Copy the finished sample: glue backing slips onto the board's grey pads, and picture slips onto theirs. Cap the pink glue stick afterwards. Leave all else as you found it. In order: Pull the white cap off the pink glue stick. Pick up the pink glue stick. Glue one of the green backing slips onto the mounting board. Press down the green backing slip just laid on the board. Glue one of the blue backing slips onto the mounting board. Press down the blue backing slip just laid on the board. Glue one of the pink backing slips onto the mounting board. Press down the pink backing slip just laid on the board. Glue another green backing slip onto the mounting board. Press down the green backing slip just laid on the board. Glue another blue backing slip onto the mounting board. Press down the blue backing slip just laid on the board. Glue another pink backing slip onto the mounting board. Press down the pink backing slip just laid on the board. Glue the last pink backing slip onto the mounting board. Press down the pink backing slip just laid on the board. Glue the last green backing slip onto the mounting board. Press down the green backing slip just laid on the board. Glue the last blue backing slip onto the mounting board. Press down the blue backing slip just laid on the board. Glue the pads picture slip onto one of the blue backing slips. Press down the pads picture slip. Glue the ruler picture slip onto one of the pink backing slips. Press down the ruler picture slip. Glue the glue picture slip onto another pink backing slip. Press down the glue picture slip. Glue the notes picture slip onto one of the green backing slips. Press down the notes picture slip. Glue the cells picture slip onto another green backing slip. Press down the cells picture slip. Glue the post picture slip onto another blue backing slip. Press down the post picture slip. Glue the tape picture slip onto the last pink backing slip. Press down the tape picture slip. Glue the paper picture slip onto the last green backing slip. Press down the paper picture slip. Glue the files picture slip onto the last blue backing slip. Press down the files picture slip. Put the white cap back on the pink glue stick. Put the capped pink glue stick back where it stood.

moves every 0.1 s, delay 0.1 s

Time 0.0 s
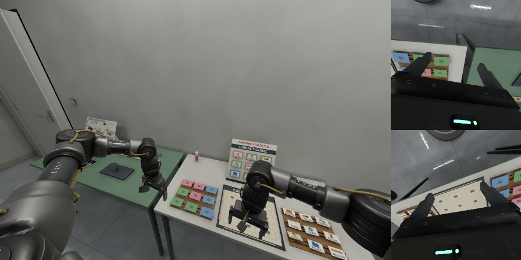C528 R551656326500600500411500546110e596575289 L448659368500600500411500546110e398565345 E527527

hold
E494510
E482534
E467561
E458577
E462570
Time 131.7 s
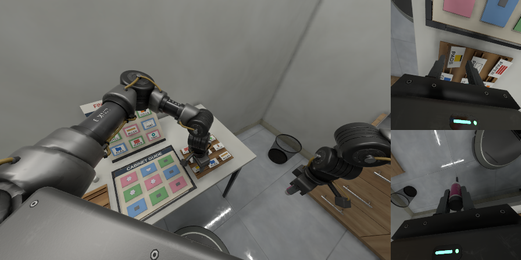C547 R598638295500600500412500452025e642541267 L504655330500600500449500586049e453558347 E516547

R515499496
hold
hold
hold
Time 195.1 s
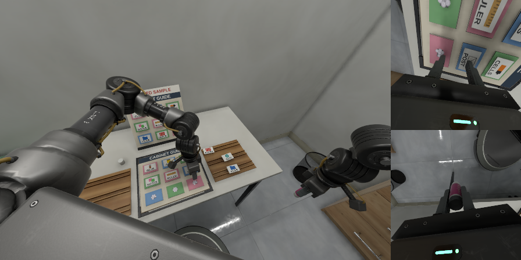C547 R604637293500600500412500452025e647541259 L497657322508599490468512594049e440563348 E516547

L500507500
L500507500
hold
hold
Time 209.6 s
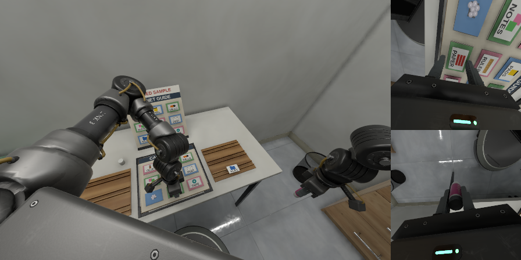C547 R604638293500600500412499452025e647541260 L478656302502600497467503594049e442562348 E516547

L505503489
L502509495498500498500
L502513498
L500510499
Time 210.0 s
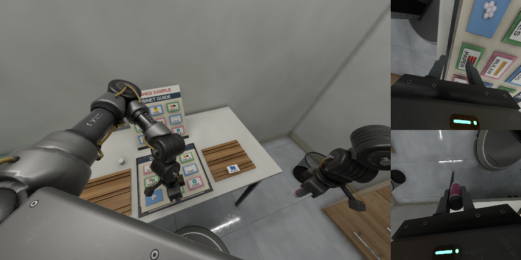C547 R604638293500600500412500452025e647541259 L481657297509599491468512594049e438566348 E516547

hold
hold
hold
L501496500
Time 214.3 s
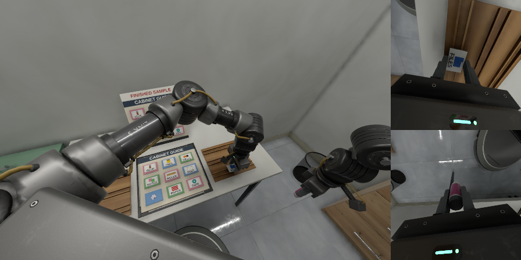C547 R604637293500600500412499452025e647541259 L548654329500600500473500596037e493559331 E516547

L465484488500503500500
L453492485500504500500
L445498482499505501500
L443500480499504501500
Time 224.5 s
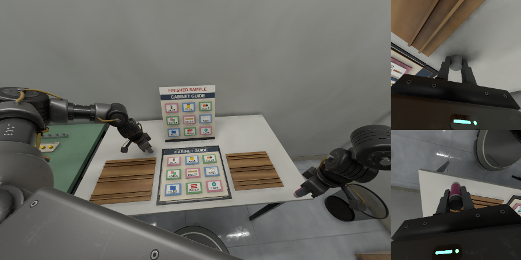C547 R604637293500600500412500452025e647541260 L435661360517598513438500578026e378559326 E516547

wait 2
R494498503500501504500 L501488500
R488497506501502508500 L505477499499500498500
R480494510502502514500 L515471496497500493500
R475493513502503517500 L526474492495499488500
R472491516502503520500 L534479489493499484500e496495497
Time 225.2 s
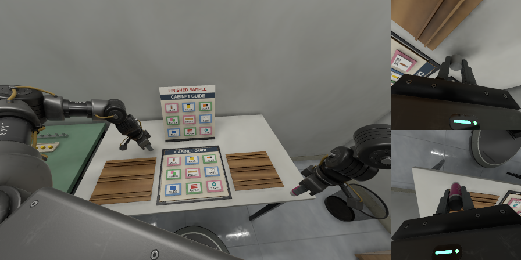C547 R600637295491600501412492454025e648542258 L438654359520597512438503578026e377557325 E516547

R470491516502504520500 L539481489493498481500
R470490516503504521500 L541482489492498480500
R469489516503504521500 L542482489492498479500
R470489516503504521500 L542481489492499479500
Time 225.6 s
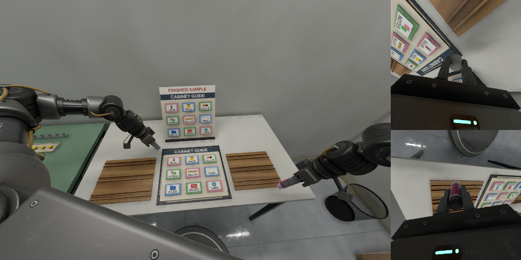C547 R589633301466594504414471457025e650546254 L451647355541591504439524575026e375556324 E516547

R471489516502504521500e504512494 L541481488492499479500
R471489517503504521500 L542481488492498479500
R471488517503503520500 L541481489492498480500
R471488516503504520500 L540481489492498480500e503510502
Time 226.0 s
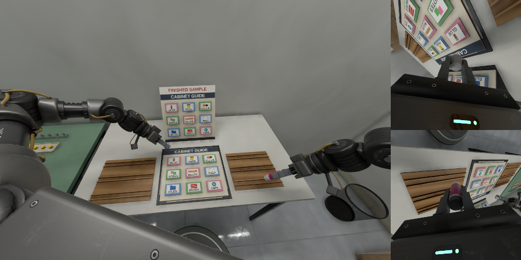C547 R578629307443581510423450460025e651551251 L467639351563578496447547571026e374559323 E516547

R471488516502504521500 L540480489492498480500
R472488516502504521500 L540480489492498480500
R472487516502504521500 L540479489492498479500
R472487516503504520500 L539479490492498479500
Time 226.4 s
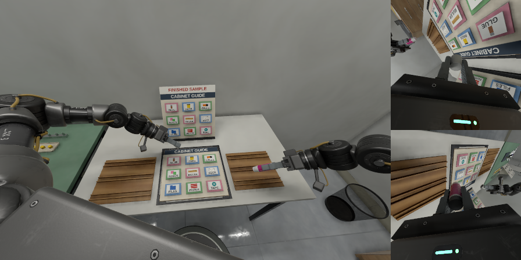C547 R568624313424563515436433462025e651558251 L482632347580559490460566563026e376564324 E516547

R472487516503504521500e496522504 L539479490492498479500
R473487516503504521500 L539479490492498480500
R474487517502504521500 L538479490493498480500
R474487516502504521500 L538479490493498479500
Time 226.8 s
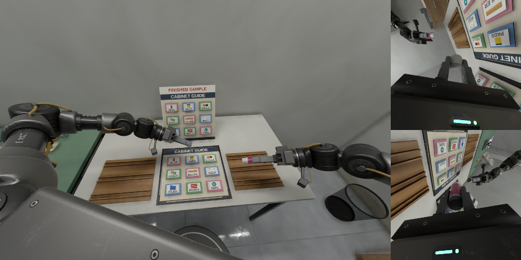C547 R557620320411541521454420462025e650566253 L497624343593534487478581555026e380572326 E516547

R474487516503504521500 L538479490492498479500
R475487515503504520500 L536480490492498480500e522530505
R477488515502503518500 L533481491493498482500
R482490512502503515500 L527484493494498485500
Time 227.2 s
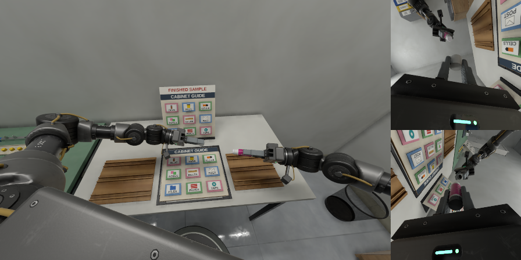C547 R548615326405516526475412461025e646578256 L511616339599508487499589546026e387583327 E516547

R487493508501502511500 L519488495496499489500
R493496504 L510494497498499494500
R497498501 L504497498
hold
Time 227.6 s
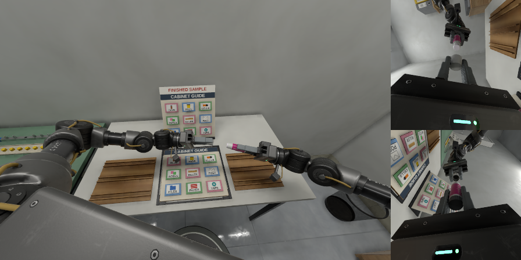C547 R542612329404501529487409460025e642586258 L519612337599492489512591541026e393591328 E516547

hold
hold
R493500502 L507500499500500499500
R485500504 L515499497
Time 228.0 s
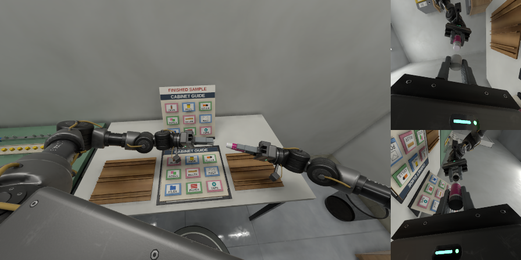C547 R542612329404501529487409460025e642586258 L519612337599492490512591541026e393591328 E516547

R481500505 L519499496
R483500505 L517500496
R486500504 L514500496
R488499503 L512500496
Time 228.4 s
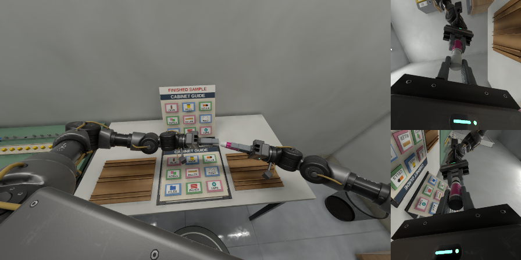C547 R536612331404501529487409460025e640587261 L525612335599491489513591540026e397594329 E516547

R490499503e494501508 L510499497
R491500503e495500507 L509500497
R491500502e496500506 L508500497
Re496502505
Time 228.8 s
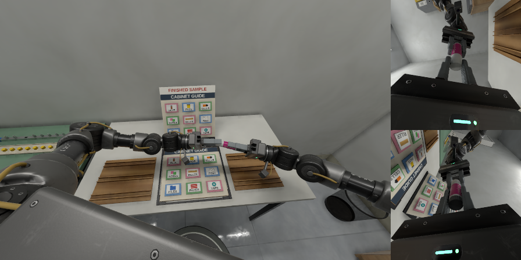C547 R534612332404501529487409460025e638588263 L528612335599491490513590541026e400595330 E516547

hold
hold
R495498499500500501500 L504498497499501500500
R499498498500500501525 L501499497
L500499498
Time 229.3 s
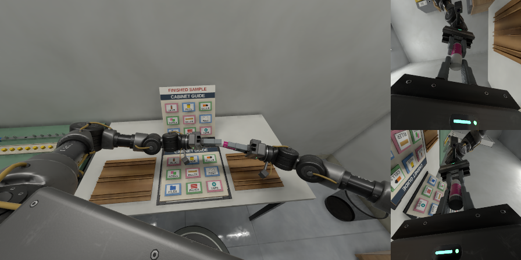C547 R534612332404500529488409460025e638588263 L528612335599491490513591540026e400595330 E516547

hold
hold
hold
hold
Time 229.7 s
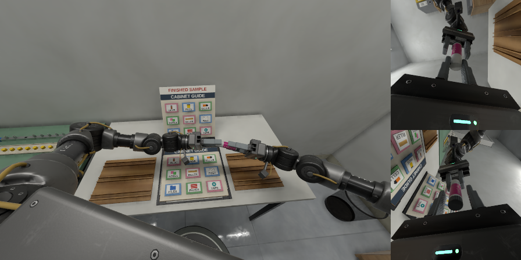C547 R533612332404500529488409460050e638589263 L528612335599491489513591540026e400595330 E516547

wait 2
R511500497 L488500504
R523500493 L475500508500500501500e481488496
R538500489e518488477 L459502512501500504500e468478492
R546500486e520485473 L450503514503500508500
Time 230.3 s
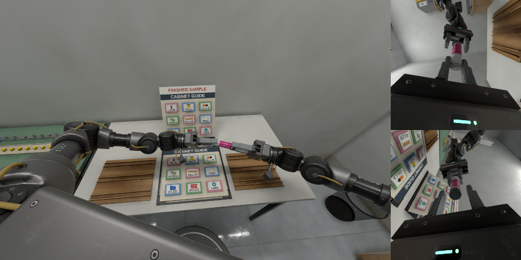C547 R539612330404500529488409460050e640588260 L522612336599491490512591540026e397593329 E516547

R551500485 L443506516504500512500
R549500485 L440507517505500515500
R540500488 L439509516504501516500
R528500491 L440509516505500517500
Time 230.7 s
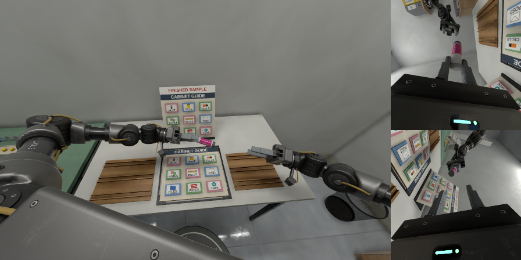C547 R557612325404500529488409460050e647583250 L501614343599508490498589545026e381581324 E516547

R515500496 L440509517505500517500
L439508518505500517500e473467480
L439509518504500517500e478470482
L440509518505500517500
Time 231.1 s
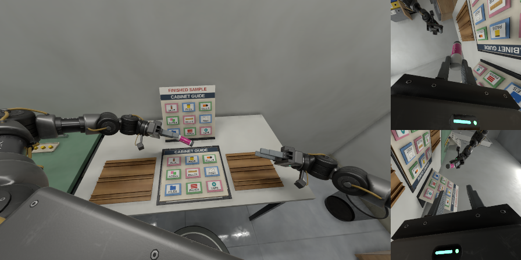C547 R562612323404500529488409460050e650581245 L478617349595529491479584550026e369569316 E516547

L440509518505500517500
L438508518505500517500
L438508518505500518500
L438508518505501518500
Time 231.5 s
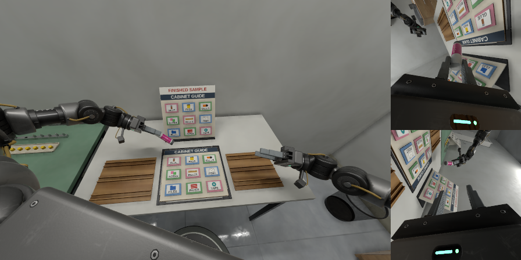C547 R562612323404500529488409460050e649581245 L455621356587549494462574555026e362561309 E516547

L438508518505501518500
L438508518505500517500
L438508518505500517500
R500500499 L437508519505500517500e500488502
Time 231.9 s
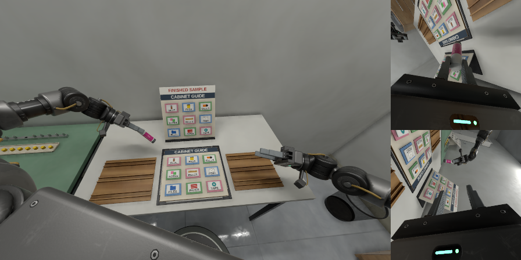C547 R562612323404500529488409460050e649581245 L432623363574567498447560559026e359556306 E516547

L437508519505500518500
L437507519505500518500
L438507520505500519500
L439507523505500519500
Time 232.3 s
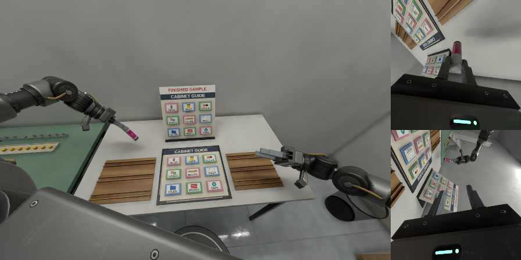C547 R562612323404500529488409460050e650581245 L408626369558581503436544563026e359552306 E516547

L444508531505500519500
L451509541506500520500
L464510551506500520500e536491542
L476511558506500520500e545493547
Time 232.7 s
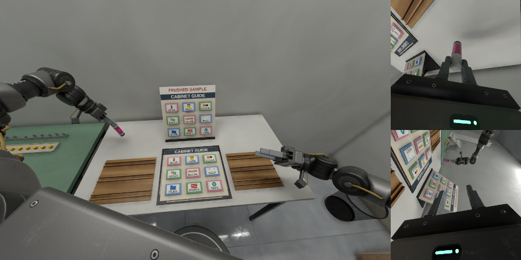C547 R562612323404500529488409460050e650581245 L388629382538592509427523565026e365550313 E516547

L485511559505500518500e553498550
L490514554505500516500
L495519540504500512500
L498527523
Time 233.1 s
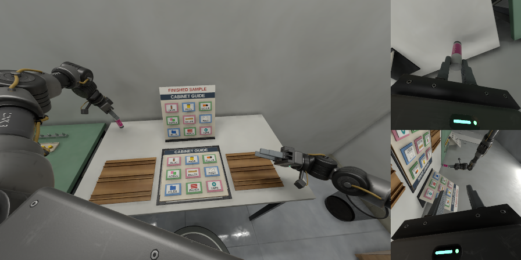C547 R562612323404500529488409460050e649581245 L382633401518597514424504565026e382549330 E516547

L499528509
L499521503
L500511501
hold
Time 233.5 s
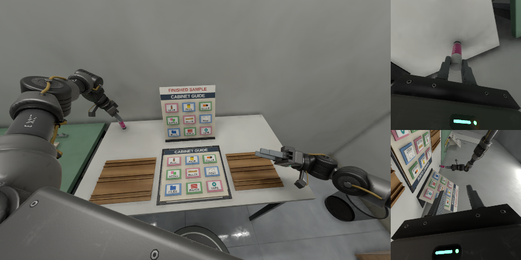C547 R562612323404500529488409460050e650581245 L382643405514598516424500565026e391556335 E516547

hold
hold
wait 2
L501500500500500501522
hold
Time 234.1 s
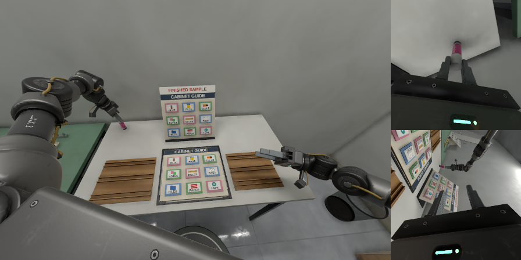C547 R562612323404500529488409460050e650581245 L382643405514598516424500565026e391557336 E516547

hold
hold
hold
hold
hold
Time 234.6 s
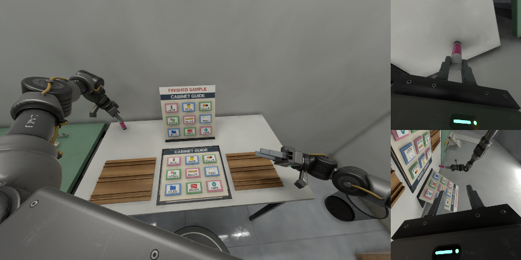C547 R562612323404500529488409460050e650581245 L382643405513598516424500565026e391557336 E516547

hold
hold
hold
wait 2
L500490500
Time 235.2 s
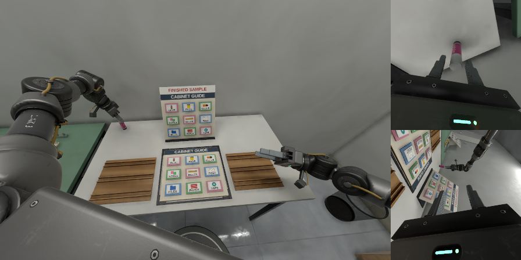C547 R562612323404500529488409460050e650581245 L382643405513598516424500565048e391557336 E516547

L500479499
L500468496
L500465489
L501468476
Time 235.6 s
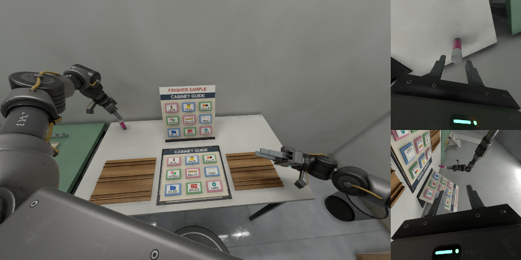C547 R562612323404500529488409460050e649581245 L382635404513598516424499565048e389553334 E516547

L502475462
L503481452
L503484449e455492454
L504485451
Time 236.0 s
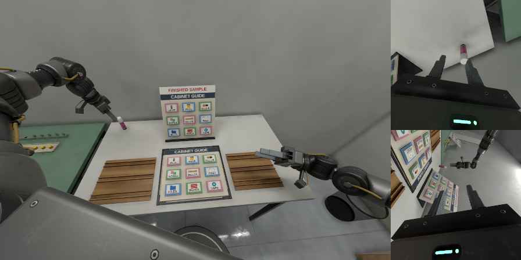C547 R562612323404500529488409460050e650581245 L383626391513598516424499565048e373546322 E516547

L505486455
L504490464
L502493474
L501497486
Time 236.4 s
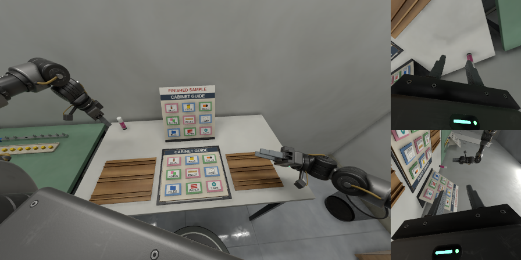C547 R562612323404500529488409460050e649581245 L384621375513598517424499565048e360546307 E516547

hold
hold
hold
hold
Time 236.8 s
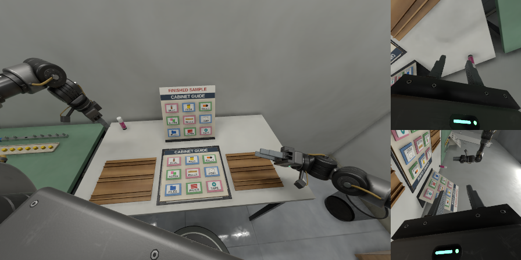C547 R562612323404500529488409460050e649581245 L384621373513598516424499565048e359546304 E516547

hold
hold
hold
hold
